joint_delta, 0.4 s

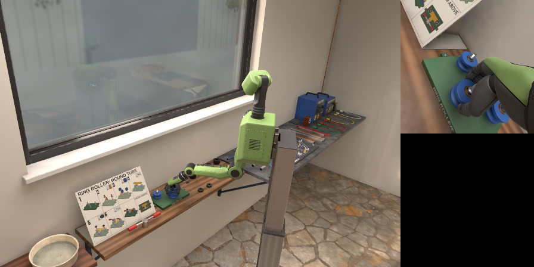R joints 7 -1 80 -48 -7, 533 -148 48, 3 -5 -100, 100 9 3, 39, tips 15 19 124, 24 75 125, 6 72 125, -10 43 56. Torso joints 926. Base. Camera 9 1526 1243, 19 -90 -40, -97 -23 5

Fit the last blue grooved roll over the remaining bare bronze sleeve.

R500500497502500506t500496500i500503500m500503500r500499500 B500500500
